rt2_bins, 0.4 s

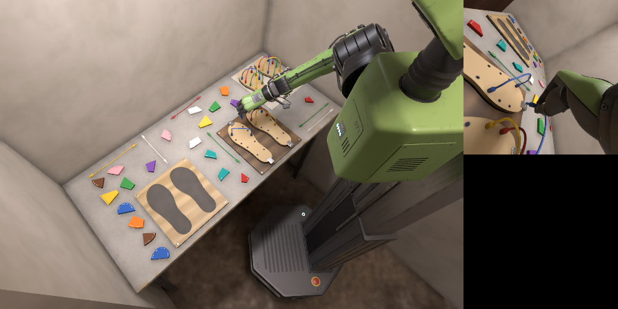R 297 -453 99, 43 -24 -87, 82 50 27, 0, tips 15 39 125, 16 54 126, 6 44 67, -10 41 60. Base. Camera 392 323 1105, -3 -49 -87, -100 5 1

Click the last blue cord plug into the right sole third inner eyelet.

0 105 146 136 106 102 176 255 128 128 128 128 128 128 128 128 128 128 128 128 128 128 128
